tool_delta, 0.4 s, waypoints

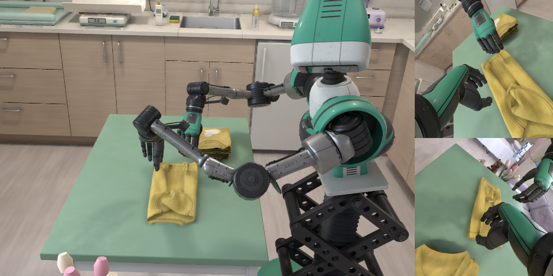R -28 779 1409, 0 100 0, -22 0 -97, 36, tips 15 21 124, 21 72 125, 4 73 125, -13 73 122, -28 75 109. L -137 728 1239, 0 100 -2, 0 -2 -100, 36, tips 15 -21 125, 21 -72 126, 4 -72 125, -12 -73 122, -28 -75 109. Base. Camera 850, 1 46 89, 100 -3 0

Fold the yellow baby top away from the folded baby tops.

R500503521501500498500t500500500r500500500l500500500 L502348545500500500501t500500500i500500500m500500500r500500500l500500500 B500500500
